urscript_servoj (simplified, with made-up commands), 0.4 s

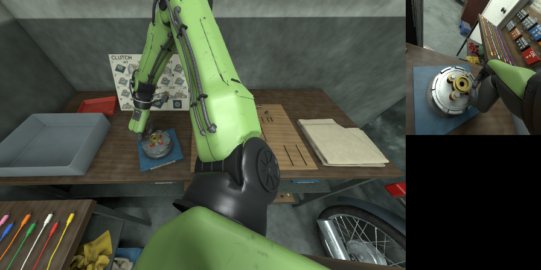R joints -46 136 100 40 59, 450 -305 93, 5 -9 -99, 1 100 -9, 0, tips 17 35 107, 19 55 109, 6 44 65, -10 42 56. Torso joints 671. Base. Head -66 52. Camera 80 -69 569, 25 -56 -79, -91 -41 0
servoj([-0.8105, 2.3802, 1.7376, 0.7035, 1.0270])
rq_move(255)
set_thumb([0.017, 0.035, 0.107])
set_index([0.019, 0.055, 0.109])
set_middle([0.006, 0.044, 0.065])
set_ring([-0.010, 0.042, 0.056])
set_torso([0.671])
set_base([0.000, 0.000, 0.0000])
set_head([-1.1527, 0.9089])

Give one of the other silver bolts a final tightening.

servoj([-0.8182, 2.3722, 1.7428, 0.6842, 1.0324])
set_thumb([0.021, 0.057, 0.091])
set_index([0.024, 0.034, 0.092])
set_middle([0.006, 0.045, 0.063])
set_torso([0.675])
set_base([0.000, 0.000, -0.0003])
